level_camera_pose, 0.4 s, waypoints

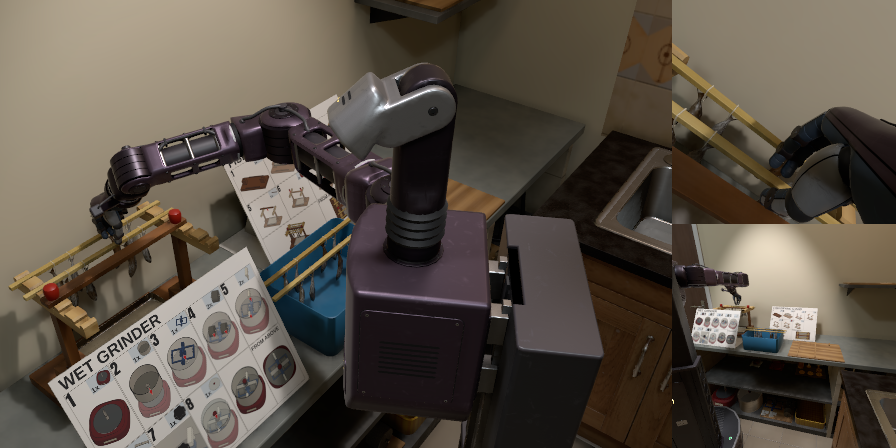R -410 794 1023, 0 100 0, -75 0 66, 17, tips 12 24 105, 20 54 106, 5 54 106, -8 34 55, -18 33 48. Base. Camera 1079, 0 60 80, 100 -1 0
R398698506500600500425500566017t500500500i500500500m500500500r500500500l500500500 B500500500

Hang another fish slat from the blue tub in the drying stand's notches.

R438695517501600499425501566018i500501500m500501500r500499500l501500503
